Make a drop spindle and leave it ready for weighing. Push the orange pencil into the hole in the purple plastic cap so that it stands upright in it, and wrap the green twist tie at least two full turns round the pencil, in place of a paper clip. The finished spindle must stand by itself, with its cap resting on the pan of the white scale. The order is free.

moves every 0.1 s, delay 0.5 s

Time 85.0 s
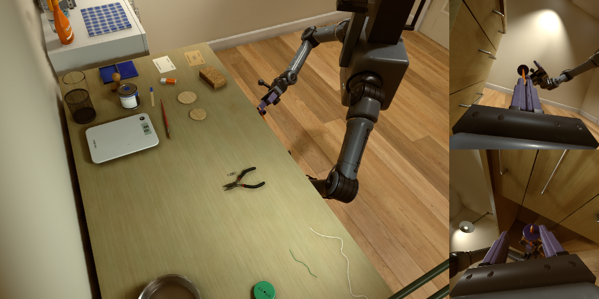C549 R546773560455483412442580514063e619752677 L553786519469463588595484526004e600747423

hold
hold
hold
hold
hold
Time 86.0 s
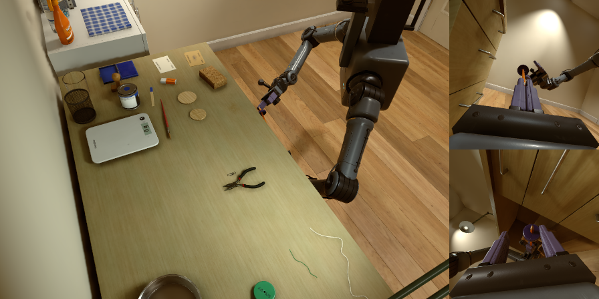C549 R546773560455483412442580514063e619752677 L553786519469463588595484526004e600747423

hold
hold
hold
hold
hold
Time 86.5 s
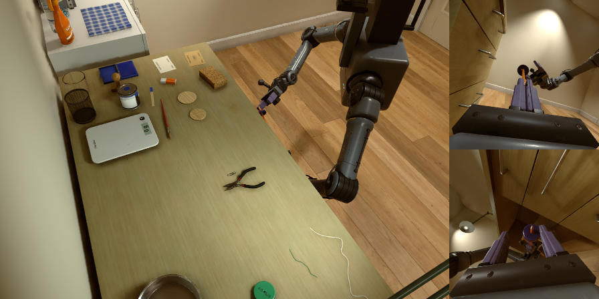C549 R546773560455483412442580514063e619752677 L553786519469463588595484526004e600747423

hold
hold
hold
hold
hold
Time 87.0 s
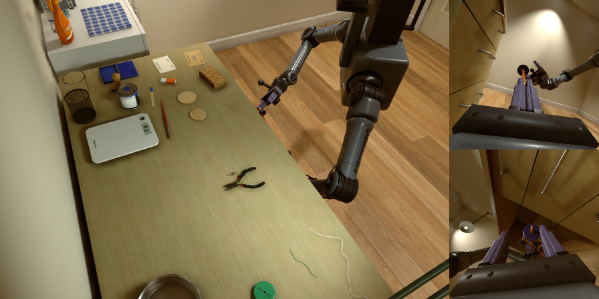C549 R546773560455483412442580514063e619752677 L553786519469463588595484526004e600747423

hold
hold
hold
hold
hold
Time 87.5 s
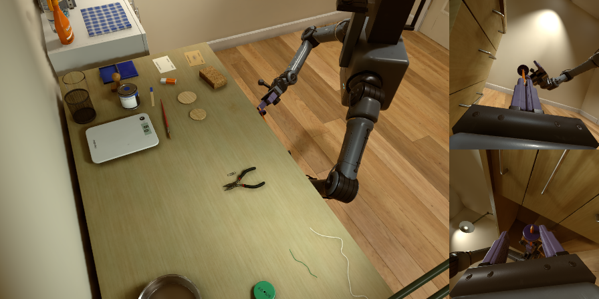C549 R546773560455483412442580514063e619752677 L553786519469463588595484526004e600747423

hold
hold
hold
hold
hold
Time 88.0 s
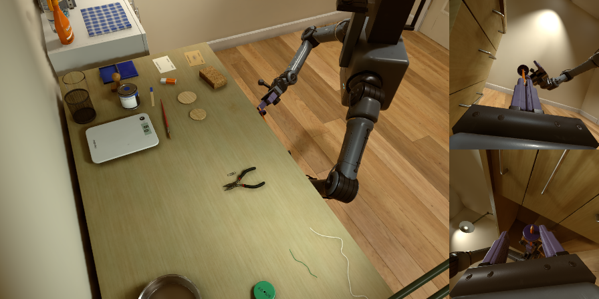C549 R546773560455483412442580514063e619752677 L553786519469463588595484526004e600747423

hold
hold
hold
hold
hold
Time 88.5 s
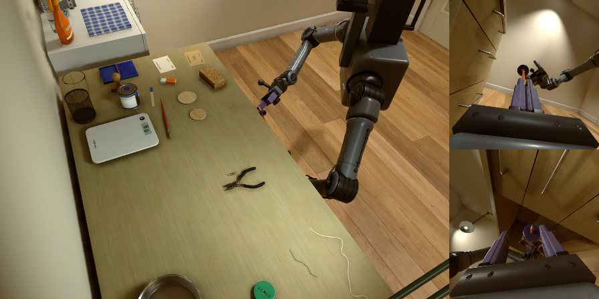C549 R546773560455483412442580514063e619752677 L553786519469463588595484526004e600747423

hold
hold
hold
hold
hold
